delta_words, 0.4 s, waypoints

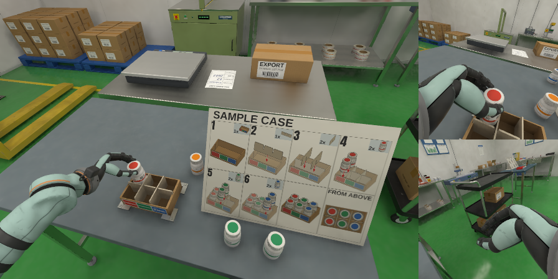R 502 400 227, -4 58 82, 100 0 5, 14, tips 12 26 104, 18 53 106, 4 52 105. L -246 457 377, 73 60 34, 42 1 -91, 33, tips 13 -13 105, 18 -58 105, 3 -59 106. Base. Head 20 36. Camera 571, -4 69 72, 100 5 0

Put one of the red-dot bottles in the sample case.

R right 0 open 1t500500500m500500500 L left 1 down 29 away 2 tipaway 0 close 15t502477495i499513496m500509498 B500500500
